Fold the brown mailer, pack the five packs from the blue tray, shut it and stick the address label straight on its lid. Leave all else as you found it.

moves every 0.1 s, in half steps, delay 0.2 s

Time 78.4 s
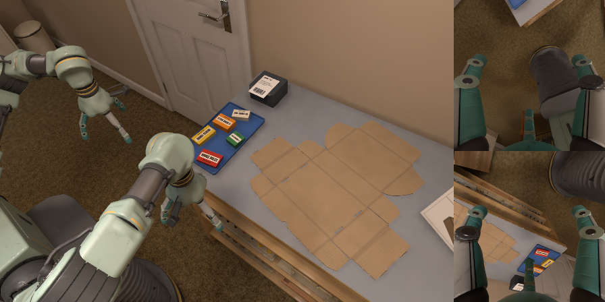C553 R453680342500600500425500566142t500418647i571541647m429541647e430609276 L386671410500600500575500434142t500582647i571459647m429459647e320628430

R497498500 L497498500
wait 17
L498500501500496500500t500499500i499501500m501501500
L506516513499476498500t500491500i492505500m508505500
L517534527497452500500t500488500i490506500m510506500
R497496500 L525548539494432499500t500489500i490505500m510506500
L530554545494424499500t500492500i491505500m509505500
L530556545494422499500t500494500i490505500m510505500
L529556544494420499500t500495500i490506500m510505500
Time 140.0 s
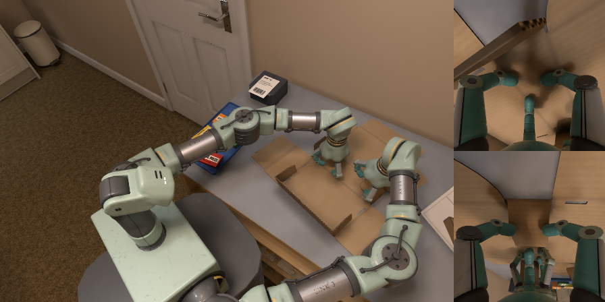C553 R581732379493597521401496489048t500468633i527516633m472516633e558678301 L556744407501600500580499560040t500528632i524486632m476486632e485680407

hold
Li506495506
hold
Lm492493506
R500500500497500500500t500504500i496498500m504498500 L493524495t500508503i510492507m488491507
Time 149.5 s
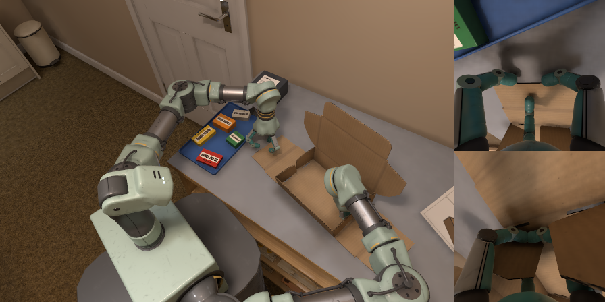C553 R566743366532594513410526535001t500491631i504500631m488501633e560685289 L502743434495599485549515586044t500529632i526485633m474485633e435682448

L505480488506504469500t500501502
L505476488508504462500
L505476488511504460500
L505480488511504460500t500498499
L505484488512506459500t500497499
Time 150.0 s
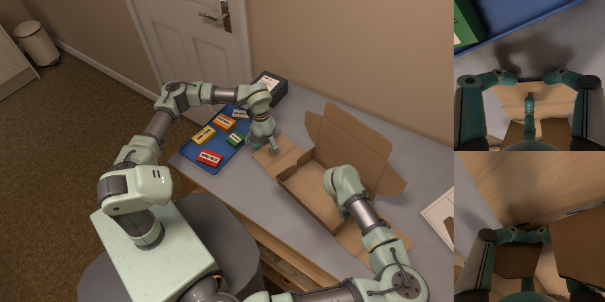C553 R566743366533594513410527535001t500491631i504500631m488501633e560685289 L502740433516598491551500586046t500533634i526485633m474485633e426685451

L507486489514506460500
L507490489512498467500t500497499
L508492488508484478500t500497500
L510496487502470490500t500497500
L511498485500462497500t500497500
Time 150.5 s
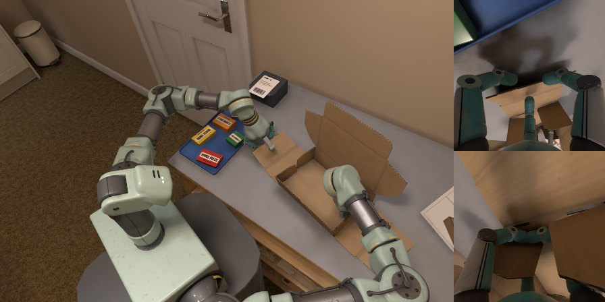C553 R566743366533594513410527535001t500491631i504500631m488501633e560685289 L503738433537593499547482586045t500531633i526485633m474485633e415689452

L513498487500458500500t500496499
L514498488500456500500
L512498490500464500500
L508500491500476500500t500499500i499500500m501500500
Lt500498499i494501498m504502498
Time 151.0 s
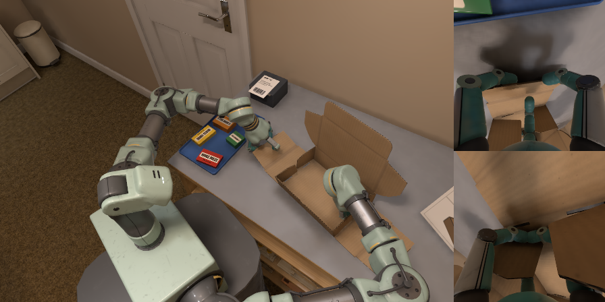C553 R566743366533594513410527535001t500491631i504500631m488501633e560685289 L505738432537592510520481596045t500531633i527486633m474485633e418690451

L505500493t500497498i490502496m506504497
Lt500496498m506504497
Lt500496498i491501497m505503498
Lt500501501i503495503m495497503
L505496493499500498500t500504502i507493504m492495503
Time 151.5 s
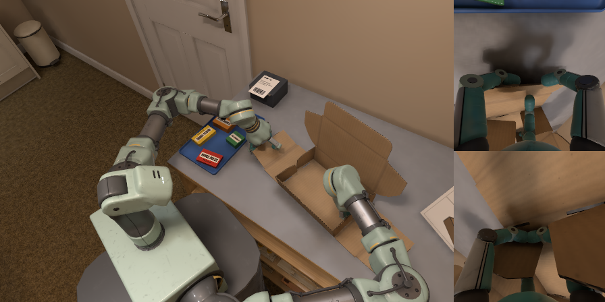C553 R566743366533594513410527535001t500491631i504500631m488501633e560685289 L505738432537592512516481597035t500529631i522489630m480489630e419690451

L505480491492502494500t500509508i517487514m485491513
L507462486487504487500t500516512i513488513m490494510
L506440482489502483500t500513510i514487513m491495510
L502426477497500481500t500505505i508490507
L499410467511498470500t500500502i504493504
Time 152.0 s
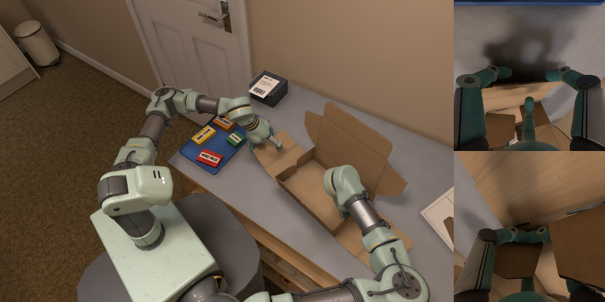C553 R566743366533594513410527535001t500491631i504500631m488501633e560685289 L506733430542591506517485597070t500543643i541478645m466480642e417690451

L498402460518494459500i499497501
L505404462502478462500t500499499i496500499
L514414470481460471500i494502498
L525428474461448481500i494504498
L529440473452444486500i494504497
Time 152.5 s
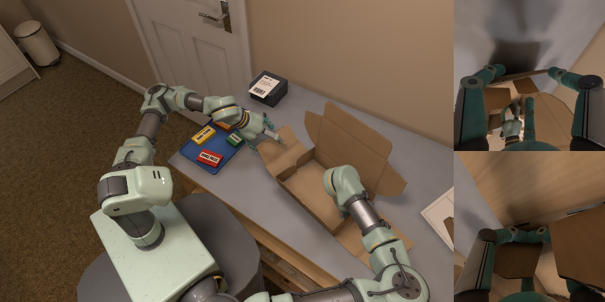C553 R566743366533594513410527535001t500491631i504500631m488501633e560685289 L506715424560579514503480598074t500542644i543473648m463479644e415686452

L530452467447442487500i495504498
L528466461443440491500i495504498
L522484451427434503500i496503498
L514504442409434522500
L508522431404458544500
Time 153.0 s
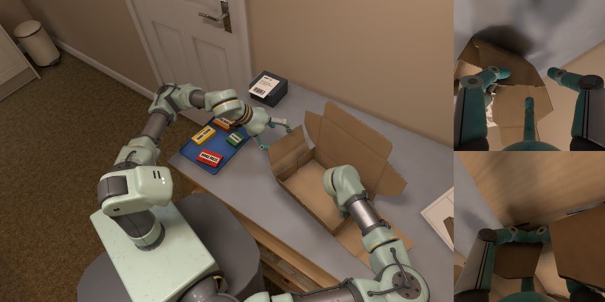C553 R566743366533594513410527535001t500491631i504500631m488501633e560685289 L512706417561578509463519591068t500542644i536479645m463479644e425688450

L505532425411492556500
L497530424435526547500i501499500
L491520430456542529500
L490510451476536512500i502498501
Li502498501
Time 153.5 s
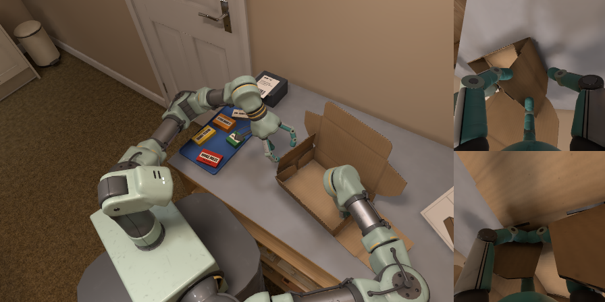C553 R566743366533594513410526534001t500491631i504500631m488501633e560685289 L511711402535588467445547569066t500542644i534480643m463480644e436695446

Li502499501
Lm501498500
L500500497500502500500
hold
L497514487506500495500m501497500
L488538471518496487500
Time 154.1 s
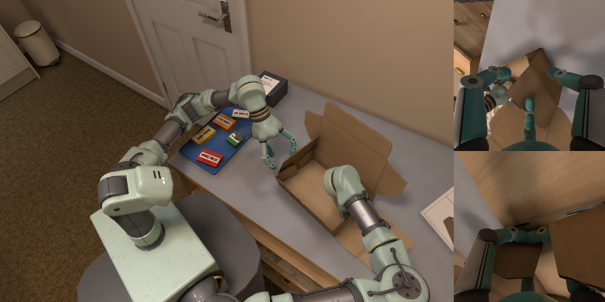C553 R566743366533594513410527534001t500491631i504500631m488501633e560685289 L510712398530587460451550572068t500542644i536479645m463480644e437696445

L482560460535490471500m501497500
L482570463554482452500
L494562477555478447500e467522504
L521540503540484464500e490498503
L542520519520488493500e523478499
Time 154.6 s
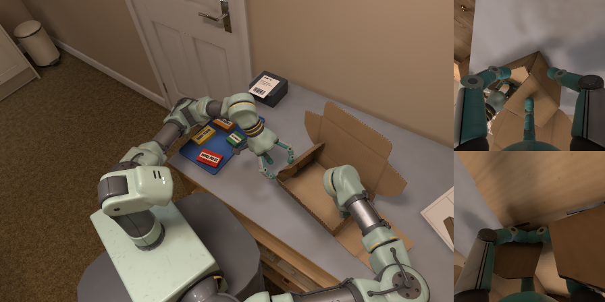C553 R566743366533594513410527534001t500491631i504500631m488501633e560685289 L508721394547586481454542578069t500542644i537479645m463478644e432702445

L545514520509488521500
L535516507505484537500m500500501
L523518496507484543500i499500500
L521520485507488543500m499501502
L529518473509496545500m499502502
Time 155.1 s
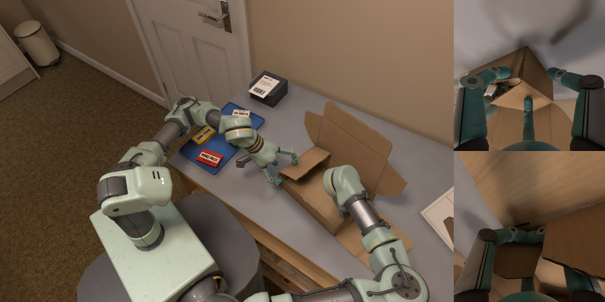C553 R566743366533594513410527534001t500491631i504500631m488501633e560686289 L514725396548588498447531579069t500542644i537479645m465477643e441695444

L531512469499504545500m499501502
L522498482472512544500m500502501
L510484499448516546500
L506474510435514554500m502502500
L519472520443510553500
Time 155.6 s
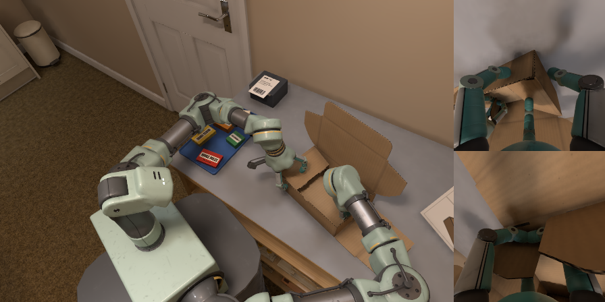C553 R566743366532594513410526534001t500491631i504500631m488501633e560685289 L518727392520598495440517579070t500542644i537479645m462478645e454689438

L547478534462506539500m503503500
L564490546487502513500m503504499
L563510544517496483500
L547518534534494466500
L527516519530494470500m497502500
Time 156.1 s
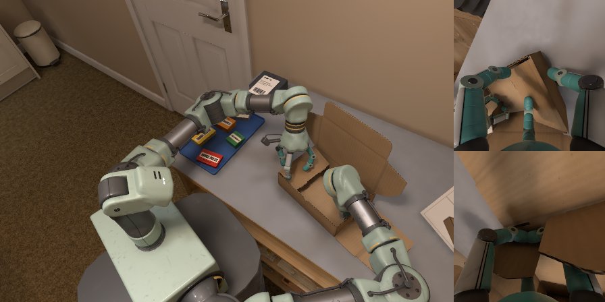C553 R566743366533594513410526534001t500491631i504500631m488501633e560685289 L524724397494594467440524576067t500542644i537479645m467479644e461684434

Lm495502501
Lm494502501
hold
Lm494502501
L500502500501500502500t500498498i498501497m498502498
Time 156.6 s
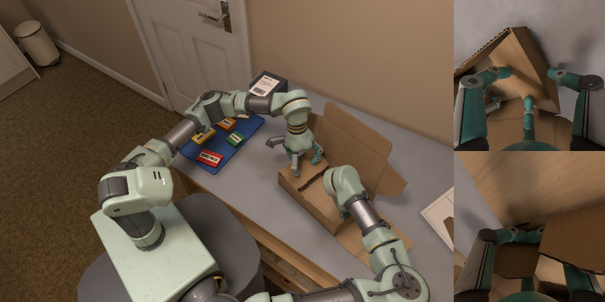C553 R566743366533594513410527535001t500491631i504500631m488501633e560685289 L529726400510598481441521578067t500542644i537479645m466480644e460685435

L497506500506500501500t500495494i496503494m502502494
L493510501510500499500t500495494i496502494m503502494
L490512501511500501500t500495494i496502494m505503494
L491516502511500504500i496502494m505504494
L494518502511500507500i496504494m505504494
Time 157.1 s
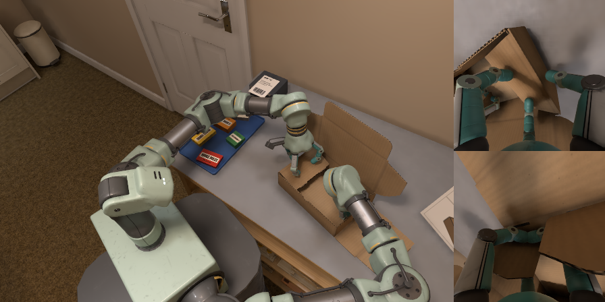C553 R566743366533594513410526534001t500491631i504500631m488501633e560685289 L528727400510598485442518579059t500536638i532480638m467480638e459685435

L497522505509500508500t500499499i496505496m505504496
L497524505509498508500t500498498i495505498m505504498
L496526508509498508500t500497497i495505500m505504500
L496526508509500508500t500497498i495504500
L495524509509500508500t500497499i496504500m504503500
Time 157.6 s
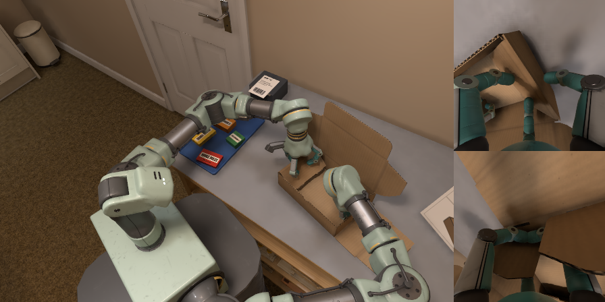C553 R566743366533594513410526535001t500491631i504500631m488501633e560685289 L527731401506600492441509580046t500532633i526484633m474484633e461684434

L496522508511500507500t500497500i496504500m504503500
L495520507511500507500t500497500i496504500m504504500
L497520505511500507500i496504500m504504500
L497522505509500508500t500494500i496504500m504504500
L495524507509500508500i496504500m504504500
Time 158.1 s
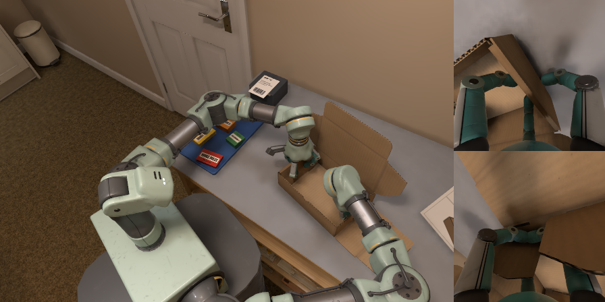C553 R566743366533594513410526534001t500491631i504500631m488501633e560685289 L527735402501600499441501581037t500528633i521486633m479486633e463684433

L493528511509498508500t500495500i496505500
L492526512508498506500t500496500m503505500
L492524512t500496499i497507500m503506500
Lt500496499m502507500
L492520512t500501499
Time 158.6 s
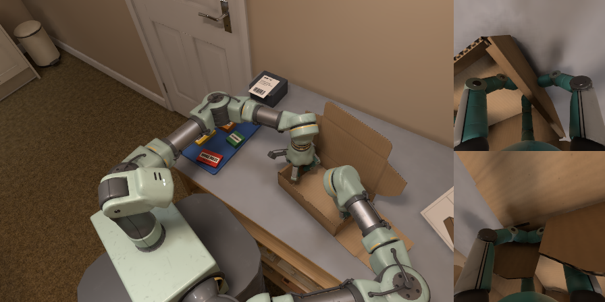C553 R566743366533594514410526535001t500491631i504500631m488501633e560685290 L527737402498600504441496581030t500522633i517483633m483484632e465683431

L493522511i498508500m502508500
L493522511m498506500
L493522514t500494498i496510496m504510496
Lt500487493i488515489m513514489
Lt500482489i481519482m520518483
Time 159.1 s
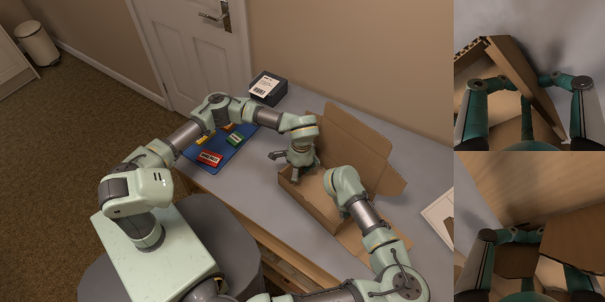C553 R566743366533594513410526535001t500491631i504500631m488501633e560685290 L527738402498600504441496581029t500522632i515483632m484484632e465684431

hold
L493512511i485518486m514517487
Lt500487494i489513491m511513492
Lt500488495
hold
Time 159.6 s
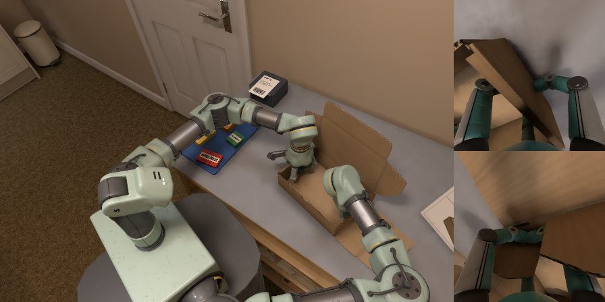C553 R566743366533594513410527534001t500491631i504500631m488501633e560685289 L526740403497600505440495580008t500514628i507492626m493492626e465685431

Lt500486493i486512488m513512489
hold
hold
hold
L501500502500500500500
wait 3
L500500500
hold
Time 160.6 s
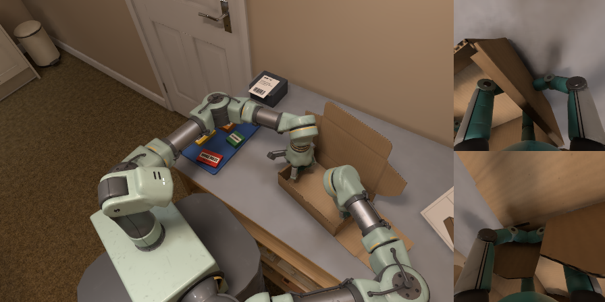C553 R566743366533594513410526534001t500491631i504500631m488501633e560685289 L526739403497600505441495580007t500514630i506493629m494492628e465684431

Rt500511492i485494486
Rt500510492i486495486
hold
Rt500509493i486496487
Li487512486m512512487
Rt500508493i487497487 L500500500i488512486m511512487
Rt500509493 Lt500486491i487511486m513511487
Rt500510493i486496487 L500504500t500488492i490510489m510509490
Ri486496488 L500510503498500501500t500496498i499504497m500504498
Ri486495488 L500512503t500504502i509499503m491498503
Rt500511494 Lt500506502i512497504m488497504
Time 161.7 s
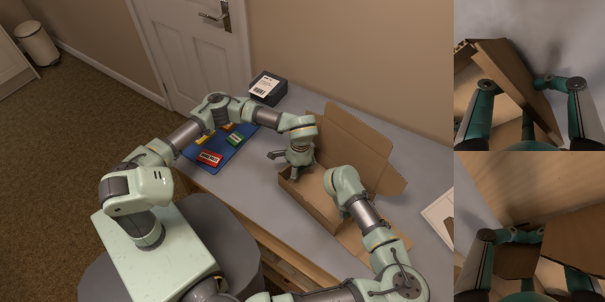C553 R566743366533594513410526534001t500491630i504500630m488501632e560685289 L526739403498600505440495580007t500514630i506492629m494492628e465684431

Lt500507503i513497505m487497506
Lt500504501i511498503m489498504
Li507499502
Rt500512494i485494488 Lt500499500i501500500m499500500
Li497501499m503501499
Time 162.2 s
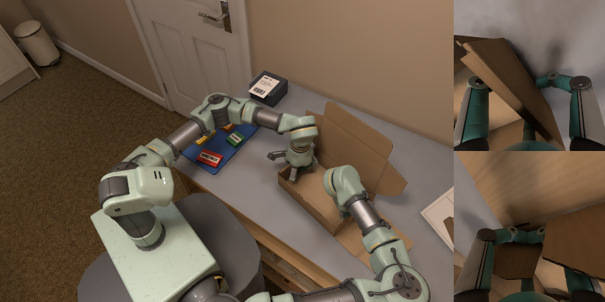C553 R566743366533594513410527534001t500491630i504500630m488501632e560685289 L526741403497600504440495580028t500521633i520489633m480489633e464685431

L500500500i496501499
Lm503501499
hold
hold
L500502500i499500500m501500500
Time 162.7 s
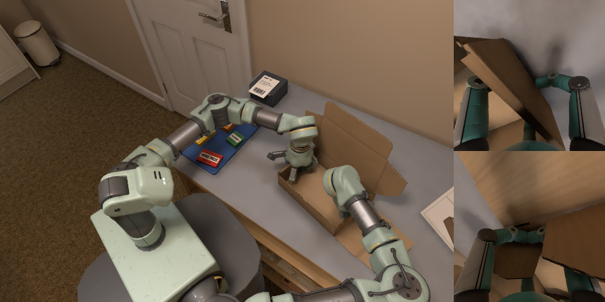C553 R566743366533594513410527534001t500491631i504500631m488501633e560685289 L526741403497600504441495580025t500520633i518490633m482490633e464685431

Lm502500500
Li499501500
Lm501501500
Lm500501500
hold
Lm499500500
hold
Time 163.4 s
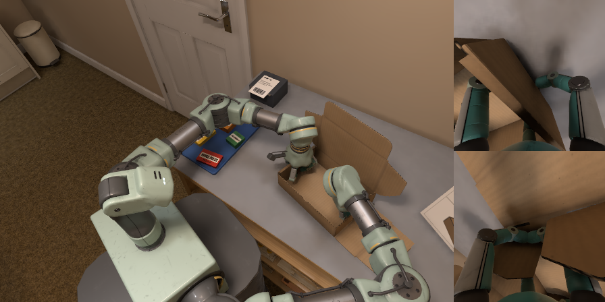C553 R566743366533594513410527534001t500491631i504500631m488501633e560685289 L526741403497600504441495580023t500519633i517490633m483490633e464686431

hold
L501472502499500498500t500506500i506497500m494497500
L500446503i507496500
L500422503495500497500m496498500
L498418501495500497500t500502500i502499500
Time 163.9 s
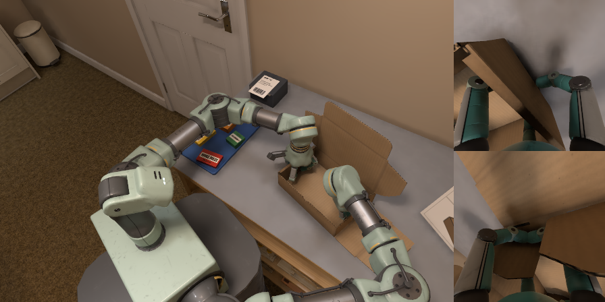C553 R566743366533594513410527534001t500491631i504500631m488501633e560685289 L526736404498600504440496580034t500524633i522487633m478487633e464684432

L493424511495500497500
L490438519495500497500
L490468519
L495496512
Rt500511493 L497518505m500502499
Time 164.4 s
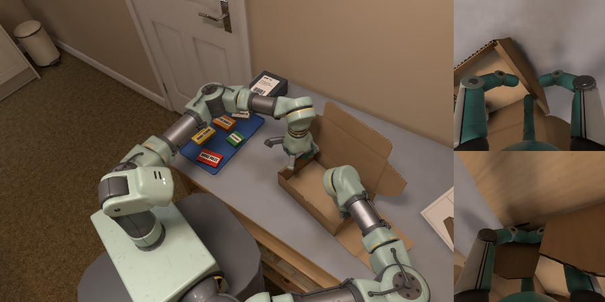C553 R566743366533594513410527534001t500491631i504500631m488501633e560685289 L525724405500600500440500580037t500526633i523486633m478485633e462675434

L500528500
L500526500
L498520501
L500494503m500499502
L503468497i500499503m500499503
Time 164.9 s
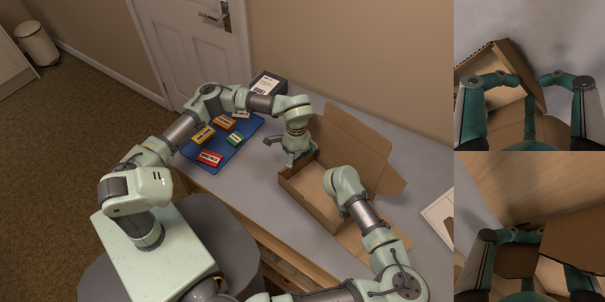C553 R566743366533593513410527534001t500491631i504500631m488501633e560686289 L524725406501600500440501580035t500526633i522488630m478488631e461677435

L523464471501504502500i500499503
L547470438501508502500i500500501m500500501
L566492414501514502500
L572510406500518500500i500500499m500500499
L561544420500520500500
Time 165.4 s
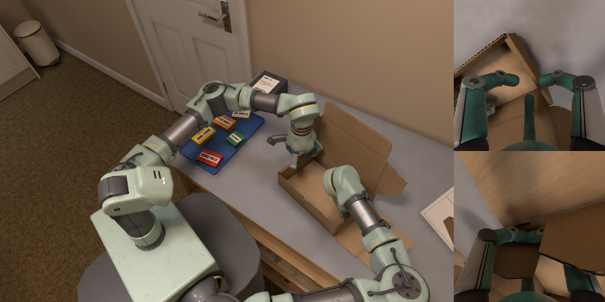C553 R566743366533594513410527534001t500491631i504500631m488501633e560685289 L530721399500600500443500582036t500526633i523487633m477487633e468672429

L545576442500520500500
L526602468500516500500
L513610484499512498500
L503594495
L500570497
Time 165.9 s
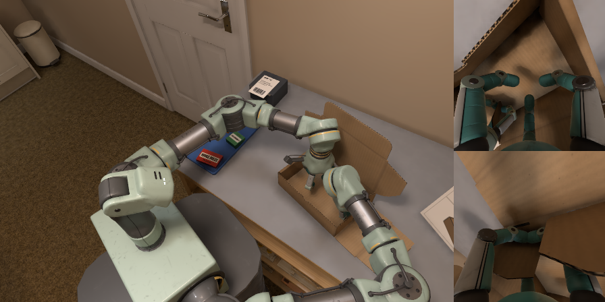C553 R566743366533594513410527534001t500491631i504500631m488501633e560685289 L539738387499600500454500589036t500526633i523487633m477487632e477681419

L500548500
L500538500
L498528501
hold
Ri485494487 Lt500499500i498501500m502501500
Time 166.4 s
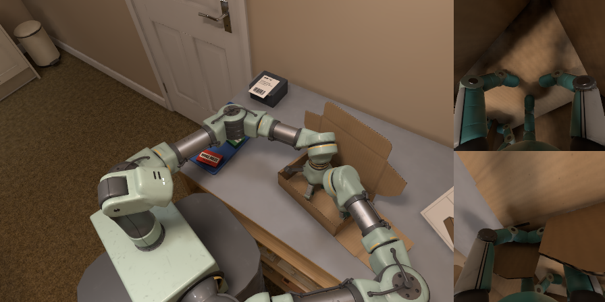C553 R566743366533593513410527534001t500491631i504500631m488501633e560686289 L539744387501600500455500589036t500526631i523487631m478487631e477687419

Lt500496499i494504498m506504498
Lt500492498i489506496m511506496
Lt500491498i488507495m512507495
R500528497500500503500t500509494i488495489m517494487 Lt500494500i492504498m508504497
R500520497499500514500t500497500i501503497m505501495 Lt500500503i499501501m501501501
